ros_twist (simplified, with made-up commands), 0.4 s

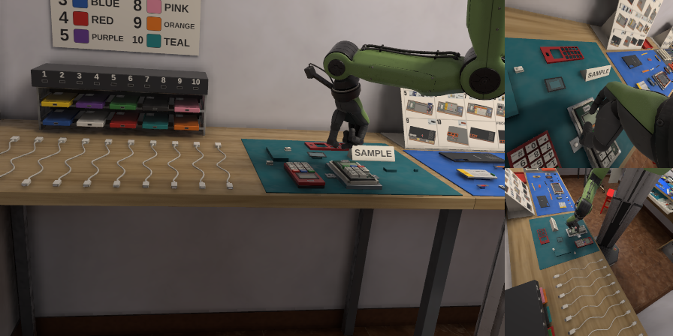R 318 -334 56, 7 23 -97, -28 -93 -24, 9, tips 18 30 106, 18 64 107, 7 44 74, -10 40 66. Base. Camera -59 721 355, 48 -82 -31, -85 -52 7

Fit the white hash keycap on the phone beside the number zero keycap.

twist: {linear: {x: 0.102, y: -0.058, z: 0.033}, angular: {x: -0.09, y: -0.03, z: 0.72}}
gripper: {position: 0.009}
thumb: {thumb_x: 0.000, thumb_y: 0.000, thumb_z: 0.000}
index: {index_x: 0.000, index_y: 0.000, index_z: 0.000}
middle: {middle_x: 0.000, middle_y: 0.000, middle_z: 0.000}
ring: {ring_x: 0.000, ring_y: 0.000, ring_z: 0.000}
cmd_vel: {linear: {x: 0.000, y: 0.000}, angular: {z: 0.000}}
